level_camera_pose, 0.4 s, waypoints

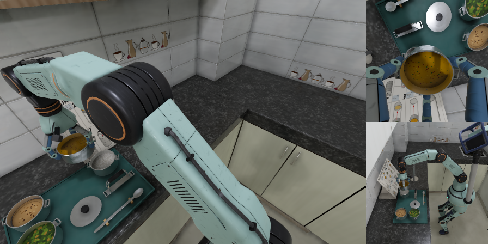R -381 438 374, 0 100 0, -100 0 1, 98, tips 0 -59 147, 49 28 147, -48 27 147. Base. Camera 656, 0 67 75, 100 0 0
R405609344500600500400500501098t500500500i500500500m500500500 B500500500

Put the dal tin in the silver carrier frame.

R431593365501600500402501480083t500523498i468483494m532483494
